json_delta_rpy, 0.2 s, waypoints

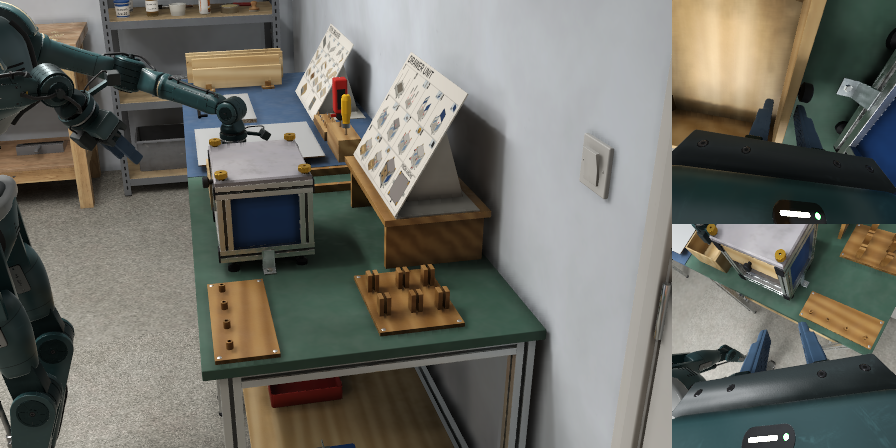R 353 -322 1151, 49 41 -77, 64 -77 0, 41. L 583 165 878, 0 0 -100, 0 -100 0, 30. Base. Camera 476 -1816 1641, 17 90 -41, 98 -19 -2

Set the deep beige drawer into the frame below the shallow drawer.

{"left": {"position": {"x": 0.0, "y": 0.1, "z": 0.2}, "grip": 0.00}, "base": {"forward": 0.1, "left": 0.0, "turn_left": 0.0}}
